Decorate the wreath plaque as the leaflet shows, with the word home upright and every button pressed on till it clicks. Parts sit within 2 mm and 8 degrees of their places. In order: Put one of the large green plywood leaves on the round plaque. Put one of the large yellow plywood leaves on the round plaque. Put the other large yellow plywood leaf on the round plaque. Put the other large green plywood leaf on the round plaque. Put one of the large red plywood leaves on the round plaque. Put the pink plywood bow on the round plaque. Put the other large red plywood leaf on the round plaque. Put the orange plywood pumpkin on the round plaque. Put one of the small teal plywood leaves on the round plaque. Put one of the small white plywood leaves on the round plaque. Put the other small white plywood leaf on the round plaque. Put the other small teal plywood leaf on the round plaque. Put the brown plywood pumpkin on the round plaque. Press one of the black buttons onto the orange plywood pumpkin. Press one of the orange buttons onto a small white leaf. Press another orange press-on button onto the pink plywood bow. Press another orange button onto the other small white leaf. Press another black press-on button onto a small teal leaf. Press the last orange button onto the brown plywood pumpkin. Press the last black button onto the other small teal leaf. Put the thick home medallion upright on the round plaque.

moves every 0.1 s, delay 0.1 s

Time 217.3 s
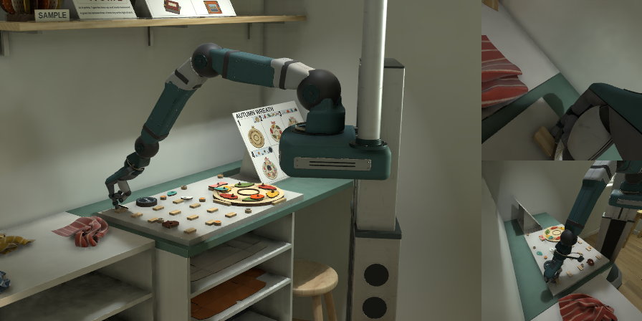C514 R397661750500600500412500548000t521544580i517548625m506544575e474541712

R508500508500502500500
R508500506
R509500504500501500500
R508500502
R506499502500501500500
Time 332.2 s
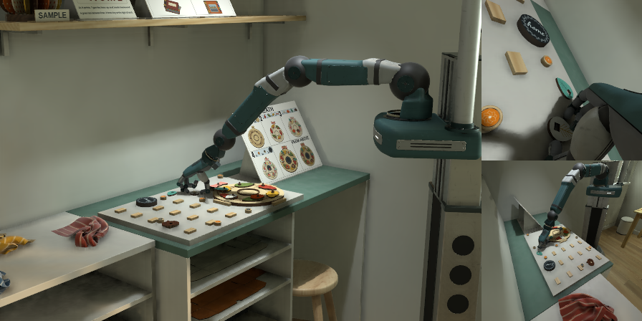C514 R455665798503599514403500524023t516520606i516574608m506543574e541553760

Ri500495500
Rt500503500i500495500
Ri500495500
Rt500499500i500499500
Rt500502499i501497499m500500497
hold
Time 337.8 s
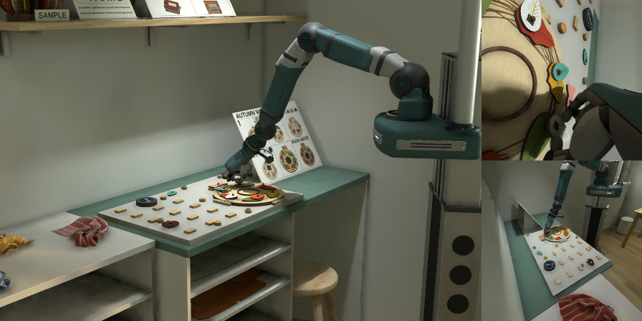C514 R493656815507583555403518486016t517525607i517567608m506544564e552528769

R500504500
hold
R499502501
R499501501
R499502501
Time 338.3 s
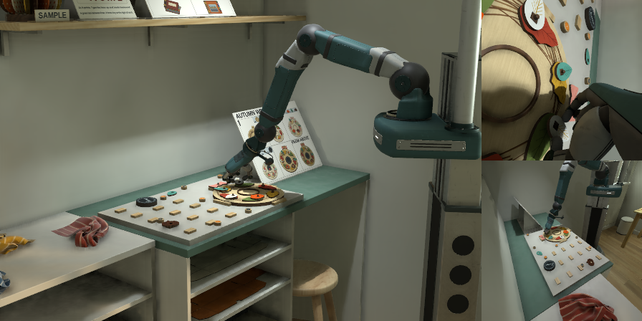C514 R493658815507583555403518486016t517525607i517567608m506544564e552529770

R500502501
R500503501
hold
hold
hold
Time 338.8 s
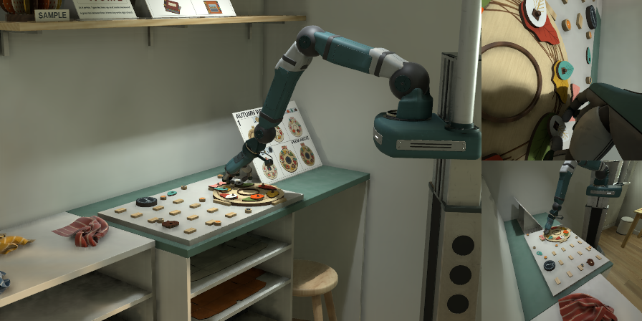C514 R493659815507583555403518486016t517525607i517567608m506544564e552531770

Rt500501499i500498499
Rt500500499i500499500
Rt500498500i500502500
Rt499495500i499505500
Ri499507500m500499503
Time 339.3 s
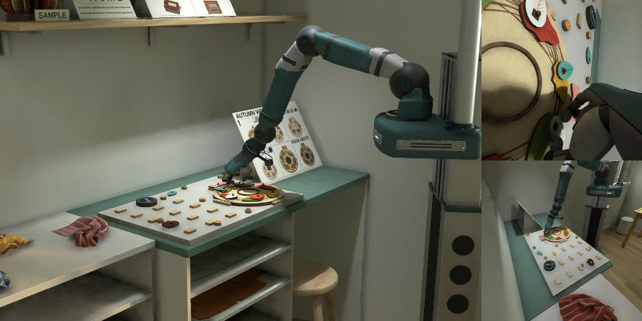C514 R493659815507583555403518486017t517524606i517568608m506544564e552531770

Rm500499506
Rm500500506
Rm500500506
Rm500500504
Rm500500503
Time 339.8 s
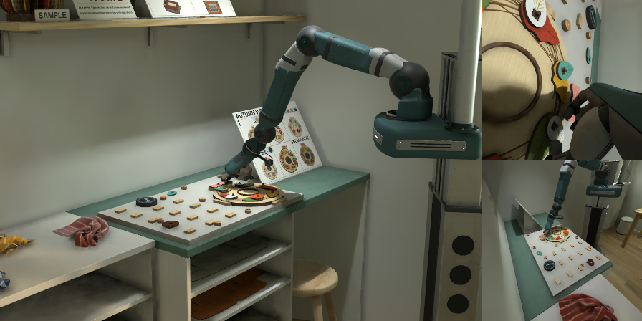C514 R493659815507583555403518486024t516520606i516574608m506543572e552531770

hold
hold
R505493497500501501500
R511486494499502501500
R524478487498504502500
R537473480496506502500
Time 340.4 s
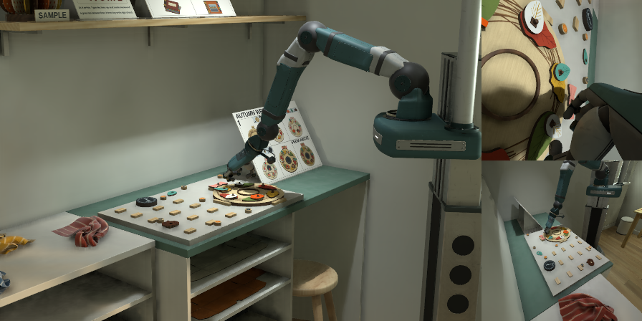C514 R496655813507584554402516488024t516520606i516574608m506544574e553527769

R546469476496508503500
R549468475496509503500
R550468474495509503500
R549468474495509502500
R548469476495509502500
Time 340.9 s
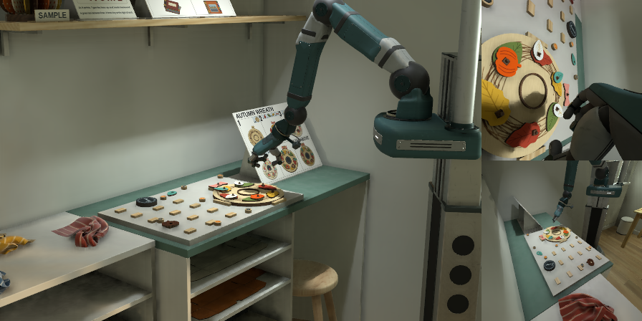C514 R520639800510588546401510501024t516520606i516574608m506544574e563506764

R545472478496509502500
R535479483497507502500
R523486490498505501500
R511494496
hold
